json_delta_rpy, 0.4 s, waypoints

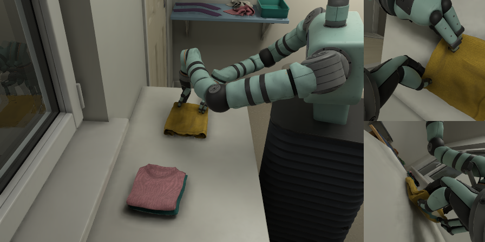R 453 53 828, 21 66 -72, -6 74 67, 6, tips 14 33 101, 17 50 103, 3 54 104. L 549 68 848, 21 64 -74, -6 76 65, 4, tips 14 -32 103, 17 -49 105, 4 -49 104. Base. Camera 200 1105 1542, 25 -78 -58, -95 -32 1

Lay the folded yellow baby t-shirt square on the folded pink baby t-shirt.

{"right": {"position": {"x": 0.2, "y": 0.3, "z": 2.3}, "grip": 0.00, "thumb": {"thumb_x": 1.1, "thumb_y": 9.3, "thumb_z": -2.9}, "index": {"index_x": 0.0, "index_y": -7.0, "index_z": -2.0}, "middle": {"middle_x": 0.0, "middle_y": -5.2, "middle_z": -0.9}}, "left": {"position": {"x": 0.0, "y": -0.1, "z": 0.0}, "grip": 0.00, "thumb": {"thumb_x": 1.3, "thumb_y": -15.3, "thumb_z": -6.2}, "index": {"index_x": -0.3, "index_y": 11.9, "index_z": -4.8}, "middle": {"middle_x": 0.2, "middle_y": 4.5, "middle_z": -1.9}}}
